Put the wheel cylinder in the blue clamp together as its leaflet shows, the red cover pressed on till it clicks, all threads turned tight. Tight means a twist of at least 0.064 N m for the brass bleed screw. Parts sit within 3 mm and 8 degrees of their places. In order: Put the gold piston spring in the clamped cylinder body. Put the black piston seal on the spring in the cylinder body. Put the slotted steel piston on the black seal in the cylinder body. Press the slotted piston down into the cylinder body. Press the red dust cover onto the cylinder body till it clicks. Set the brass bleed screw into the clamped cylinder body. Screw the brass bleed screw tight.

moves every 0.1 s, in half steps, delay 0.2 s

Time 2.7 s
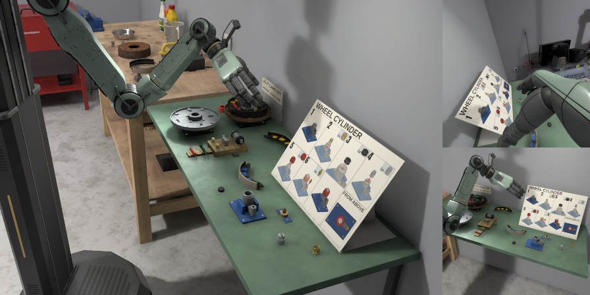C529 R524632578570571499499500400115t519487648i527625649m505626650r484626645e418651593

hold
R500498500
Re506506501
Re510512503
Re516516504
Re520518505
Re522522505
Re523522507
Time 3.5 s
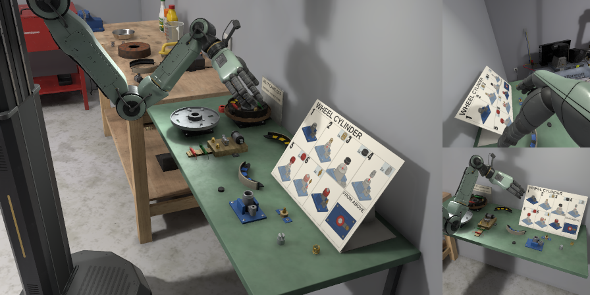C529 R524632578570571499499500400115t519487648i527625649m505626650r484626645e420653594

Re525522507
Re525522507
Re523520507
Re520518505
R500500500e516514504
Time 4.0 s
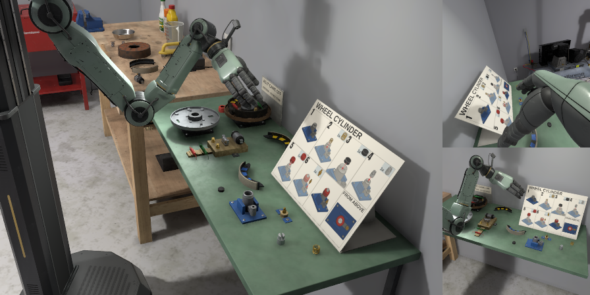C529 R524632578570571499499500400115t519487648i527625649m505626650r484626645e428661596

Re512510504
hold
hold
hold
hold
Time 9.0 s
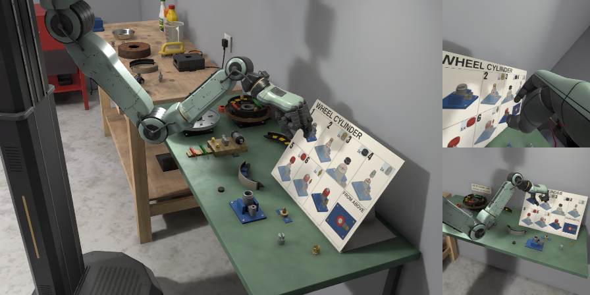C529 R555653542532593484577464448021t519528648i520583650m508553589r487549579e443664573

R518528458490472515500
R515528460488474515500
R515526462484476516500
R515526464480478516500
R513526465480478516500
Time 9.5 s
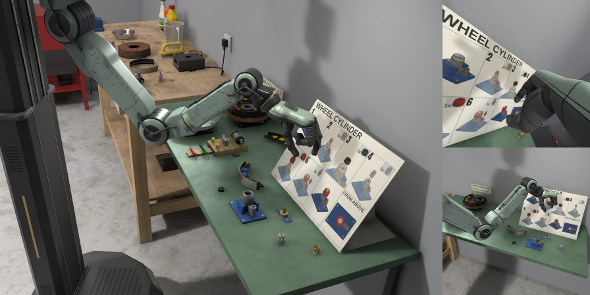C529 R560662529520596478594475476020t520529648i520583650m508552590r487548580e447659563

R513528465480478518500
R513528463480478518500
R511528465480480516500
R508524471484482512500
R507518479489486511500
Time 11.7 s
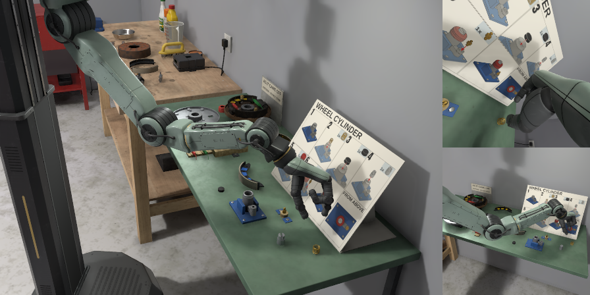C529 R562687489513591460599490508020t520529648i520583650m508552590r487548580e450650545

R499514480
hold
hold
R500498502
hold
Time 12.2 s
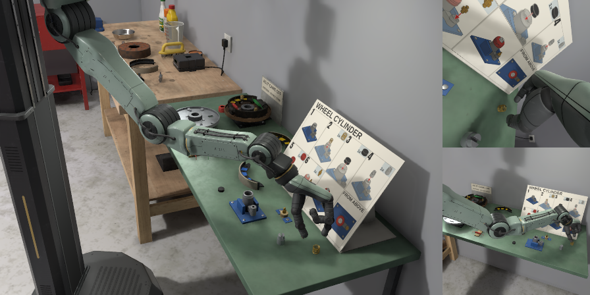C529 R561693480509591458600494507020t520529648i520583650m508552590r487548580e452646540

hold
hold
R508518503500496500500
R514536502500494500500
R512538498
R509532495
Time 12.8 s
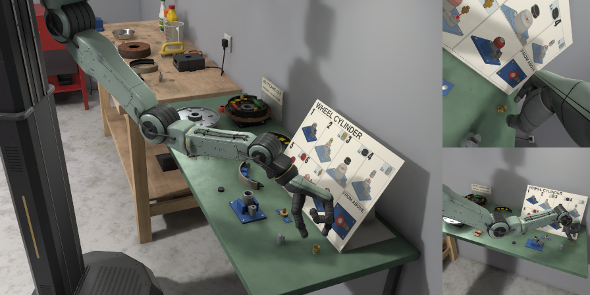C529 R562694481509590458599494509020t520529648i520583650m508552590r487548580e452645540

R505528493
R503522490
R501514494
hold
hold
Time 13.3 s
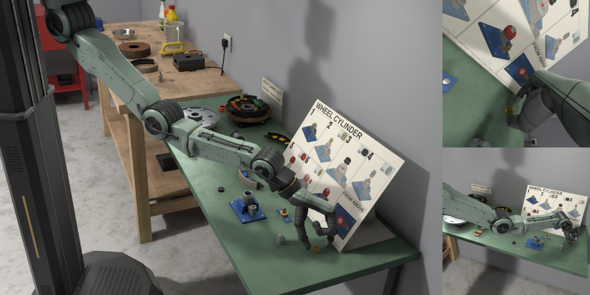C529 R564703479510590458599494510020t520529648i520583650m508552590r487548580e455640538

hold
Rt500503500i500498500
R500502500t500505500i500497500
R500502500500498500500i500497500
Rt500504500i500496500
Rt500503500
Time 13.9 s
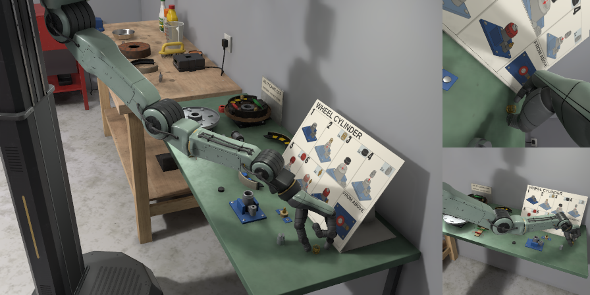C529 R564704479510590459599494510016t520532648i520581650m508552590r487548580e455640538

Rt500503500i500496500
Rt499503500i500496500
Rt499503500i500496500
Rt500503500i501496500
Rt500504500i500496500
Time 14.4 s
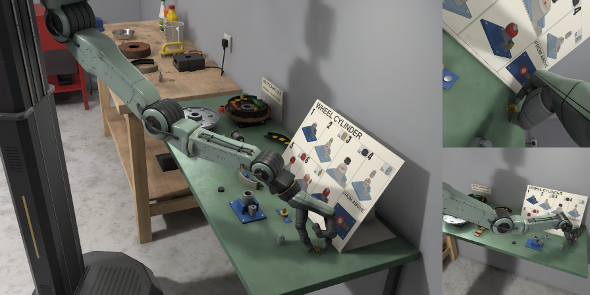C529 R564704479510590459599494511009t519537648i521576650m508552590r487548580e455640538

Rt500501500i500498500
Rt500503499i500497499m500500499r500500499
Rt501506498i501494498m500500497r500500497
Rt501510497i501491497m500499496r500500496
Rm500500496
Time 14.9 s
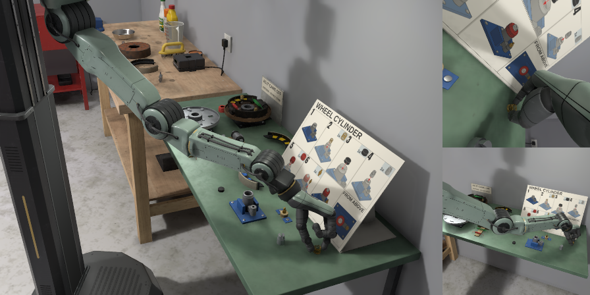C529 R564704479510590459599494511006t519538649i521574650m508552589r487548580e455640538

Rm500500496r500500496
Rm500500496
Rm500500496r500500497
Rm500500496r500501497
hold
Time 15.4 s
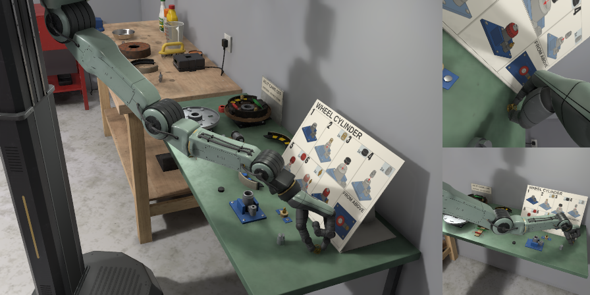C529 R564704479510590459599494511004t520540648i521573650m508552584r487548574e455640538

Ri501491498m500500496r500501497
hold
R500496500m500501497r500501497
R500492500
R500484500
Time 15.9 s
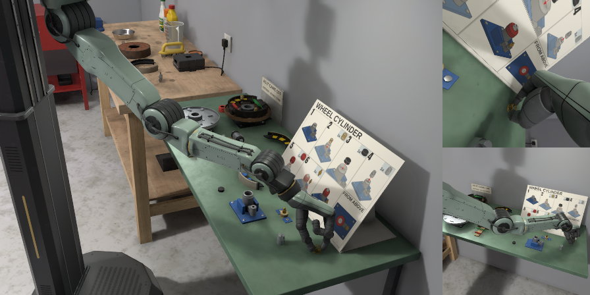C529 R564704479510590459599494511004t520540648i521573650m508553578r487550570e455640538

R500476500m500501499r500502499
R498474500
R498476500
R500484500
hold
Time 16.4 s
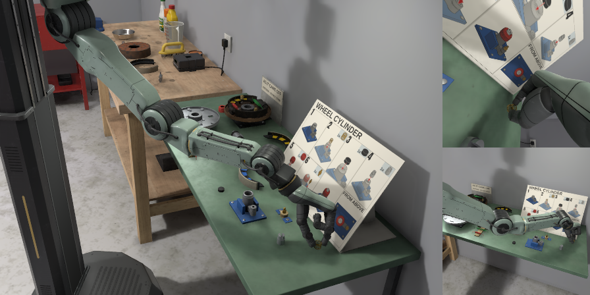C529 R564699479510590458599494511005t519540648i521573650m508554576r487552567e455641538

R500498500
hold
hold
R486490518
R469482534
R458478545
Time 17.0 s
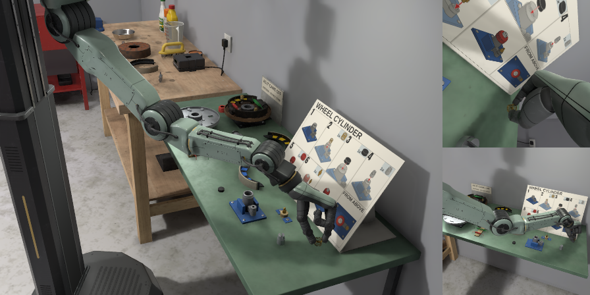C529 R564697479510590459599494511005t519540648i521573650m508554576r487552567e455641538

R453476550500498500500
R451476554
R444476557
R440476561500498502500
R433478564
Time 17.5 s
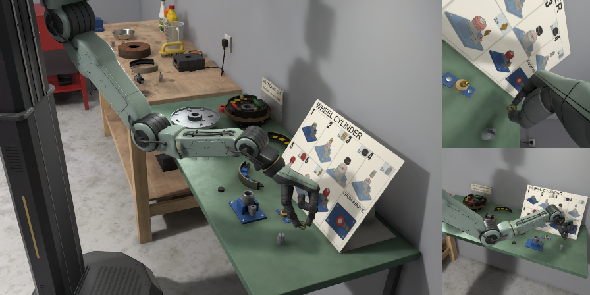C529 R553691491511590459599493512005t519540648i521573650m508554576r487552567e443657547

R431478566
R431482568502498502500
R431484564
R430488562500498502500
R432492558
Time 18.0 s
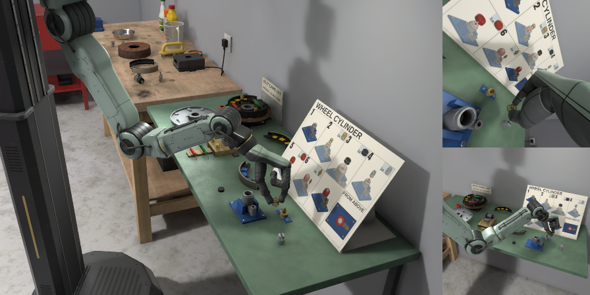C529 R533684510512590459599493514005t519540648i521573650m508554576r487552567e426672559

R446496547
R461496533
R482498516502498502500
R496502503
hold
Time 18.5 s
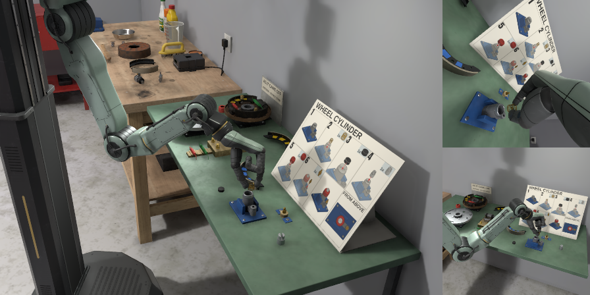C529 R519682522512590458599493515005t519540648i521573650m508554576r487552567e416677566

R500500500
hold
hold
hold
R500510500
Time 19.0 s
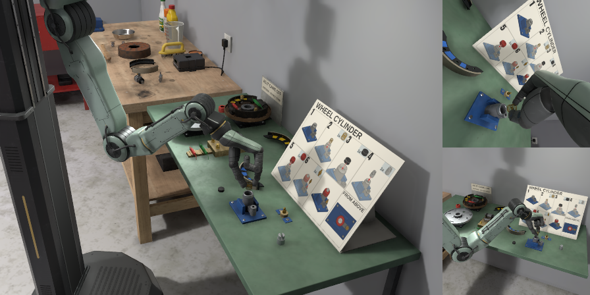C529 R519683522512590459599494515005t519540648i521573650m508554576r487552567e416677566

R498520502
R498520502
R500516502
R500514500
R500512500
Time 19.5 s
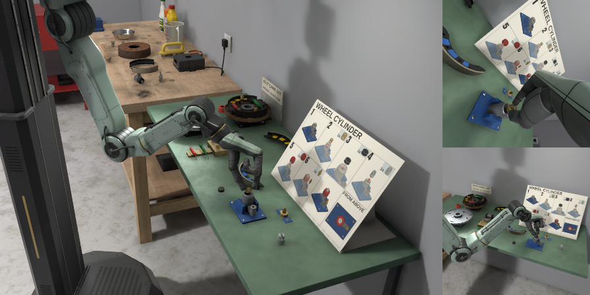C529 R519686523512590459599494515005t519540648i521573650m508554576r487552567e414678566

R500508500
hold
hold
hold
R500498500t501504499i501495498
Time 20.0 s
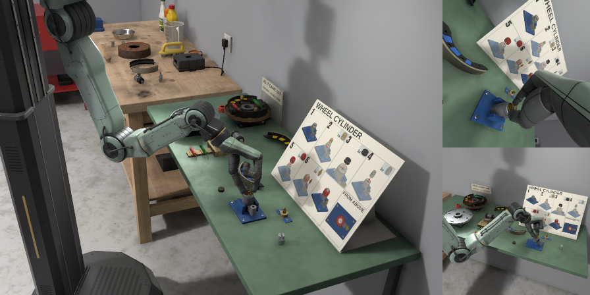C529 R518688523512590459599494515005t519540648i521573650m508554576r487552567e413678567

Rt500501500i500499500
R500498500t500499500i500501500
hold
Rt500499500i500501500
Rt500499500i500501500
Rt500495500i499505500m500500501r500500501
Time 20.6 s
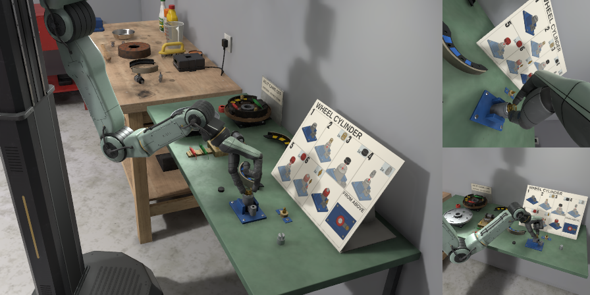C529 R518688523512590459599494515007t519538648i521574650m508554576r487552567e414678567

Rt500491500i499509500m500501504r500498505
Rt500490500i498510499m500498508r500499506
Rm500498510r500499506
Rm500499505r500499506
Ri500501500m499501504r500498505
Rm499500503r500498505
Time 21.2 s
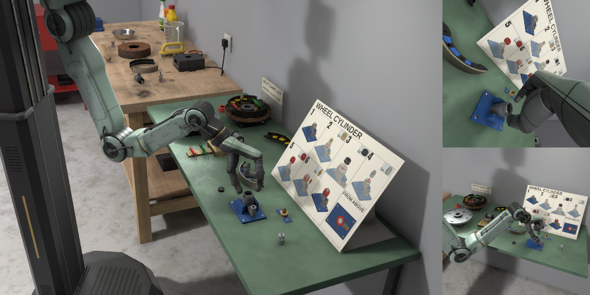C529 R519688523512590459599494515022t519528648i520585650m508553583r487551573e414678567

Rm500499504
Rm500500502
Rm500500502
R500492502
R499478506
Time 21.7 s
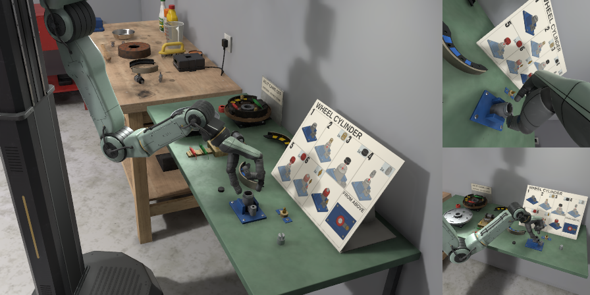C529 R519688523512590459599494515023t519527648i520586650m508552589r487548580e414678567

R497468508
R497468508
R499478504
R500492502
R500498500
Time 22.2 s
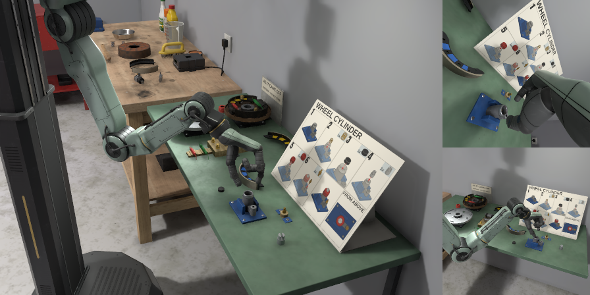C529 R518681524512590459599494515023t519527648i520586650m508552590r487548580e416677566

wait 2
Rt501499501i500501501
Rt500491502i499511502
Rt500477502i499525501
Rt500467500i500532499
Rt501469497i501525497
Ri501515497
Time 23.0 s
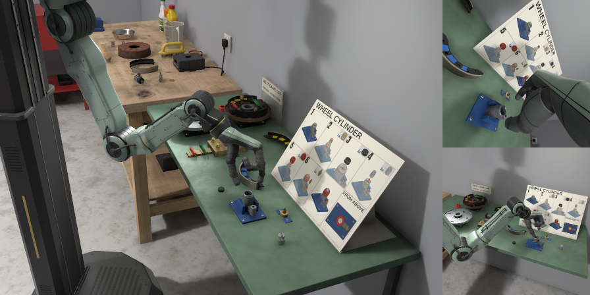C529 R518681524512590459599494515047t519512651i519604652m508552590r487548580e416677566

hold
hold
hold
hold
R493502505500500498500t500508501i500496501
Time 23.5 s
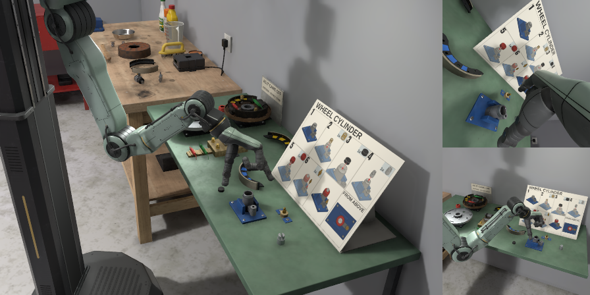C529 R518681524512590459599494515082t520487647i520625649m508552590r487548580e416677566

R488506513502498498500t500512501i500493501
R486508514502496498500t500514501i500490501
R486508514502496500500t500512500i500490500
R486508512502496500500t499511500i499490500
R486508514502496498500t500509499i500490500
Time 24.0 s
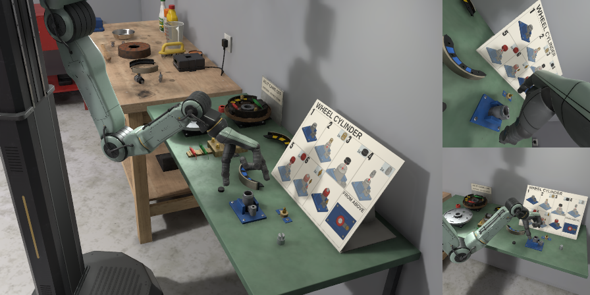C529 R516682527514591460598492517065t520500649i520616650m508552590r487548580e413678568

R486510514t500510493i500490498
R486508516502498498500t501512485i500489492
R482510518504496501500t502511483i501490487
R482514518504494501500i502491484
R482514518504494499500t501505493i502491488
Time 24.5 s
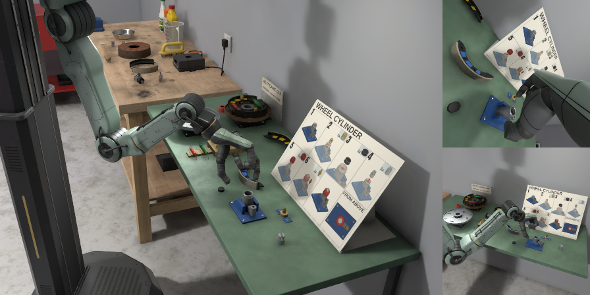C529 R512684530516591462598491519041t520516642i520600647m508552590r487548580e408680569

R480512518t500507497i502491494
R480512518502496500500t500504498i501496498
R481514520504496501500t500501500i500497500
R484514518502496500500i500498500
R482516518502496502500t500501500
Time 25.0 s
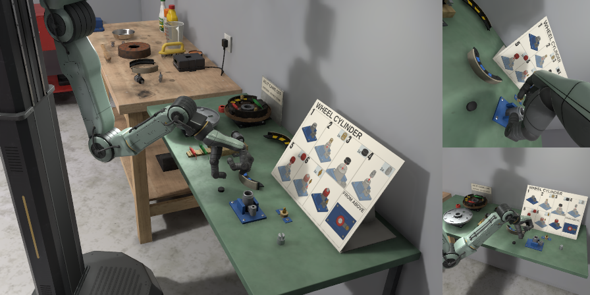C529 R507688536518592466597490524023t522527629i522585631m508552590r487548580e401682572

R482516516502496502500i500498499
R484516516t501508498i501493498m500500497r500500498
R484514518500498502500t500502500i500499500m500501500r500499500
R484514518500496502500t501504499i501496499m500500499r500500499
R484514516502496502500t500498501i500503501m500500502r500500501
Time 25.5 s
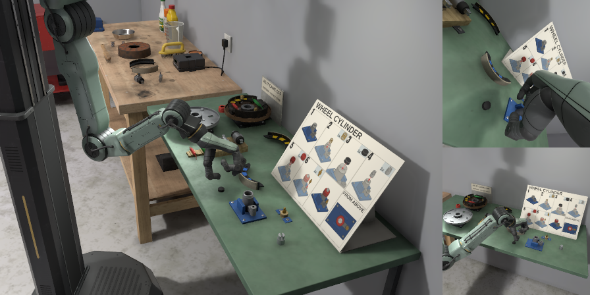C529 R502693541518593468596491527017t522531628i523580629m508552588r487548579e394683576

R486512512502498502500m500500501
R489510511500498502500i499503501
R491510509
R491510509502498500500
R491508509502498502500
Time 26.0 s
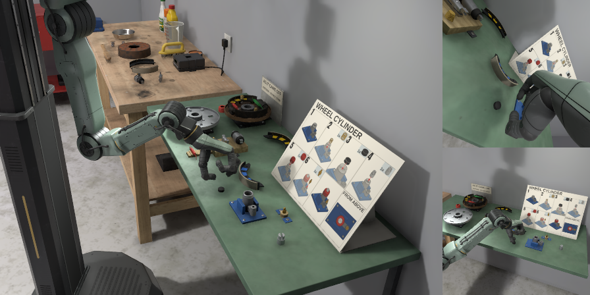C529 R498696544517593468595492529018t522530629i523582630m508553590r487548580e390683577

R491508507
R491508507
R493504505500498500500
hold
hold
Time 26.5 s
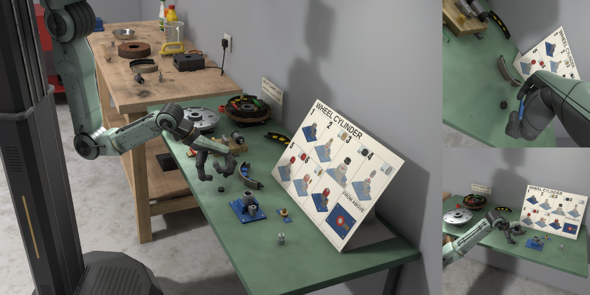C529 R495698547517594469595493530019t522530629i523583630m508553590r487548580e387683579

hold
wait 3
R509518507500498500500
R517534512500496500500
R513538510
R510532503
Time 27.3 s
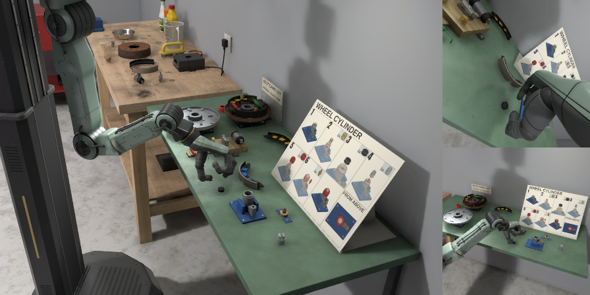C529 R496700548517594469595493532019t522530629i523583630m508553590r487548580e387683579

R506528497
R505524493
R503514494
hold
hold
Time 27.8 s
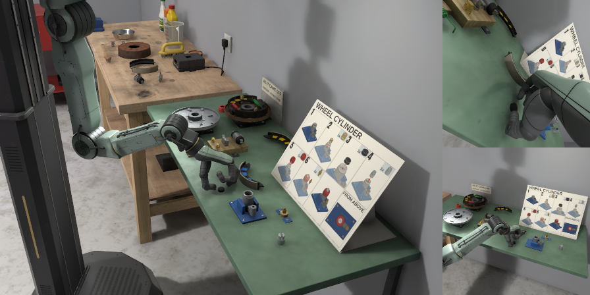C529 R499708548517594469594493533019t522530629i523583630m508553590r487548580e386683579

hold
Rt500504500i501497500
R500502500t500505500i501495500
hold
Ri500495500
Ri500495500
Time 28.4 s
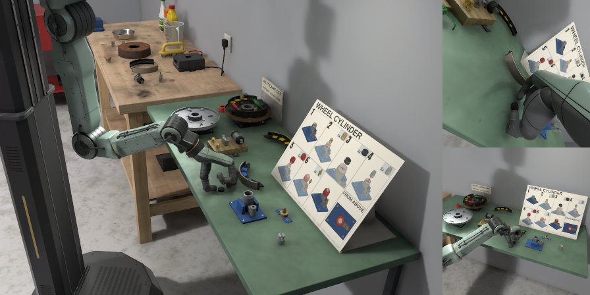C529 R499709548517594469594493533015t522532629i523580630m508553590r487548580e386683579

Rt499501500i500495500
Rt500502500i501495500
Rt500504500i501495500
Rt500504500i501495500
Rt500500499i500499499
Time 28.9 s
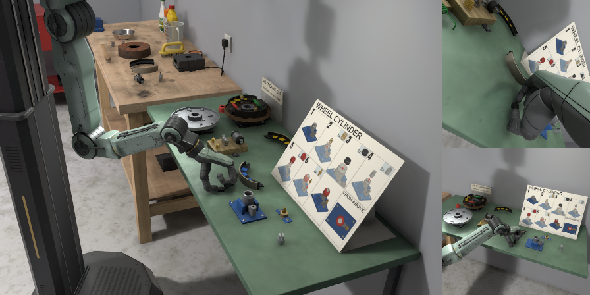C529 R499709548517594469594493533008t522536629i524573631m508553590r487548580e386683579

Rt500502498i500497498m500500497r500500498
Rm500499496r500500496
Rt501504499i501497499
Ri501496499m500500496r500500496
Rm500500496r500500497
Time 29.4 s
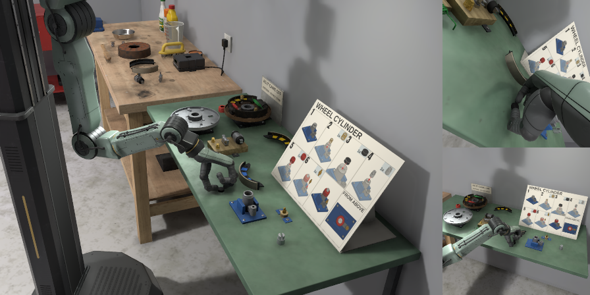C529 R499709548517594469594493533006t522537628i524571630m508552587r487548578e386683579

Rm500500496r500500497
Rm500500496r500501497
hold
Rm500501497r500501497
hold
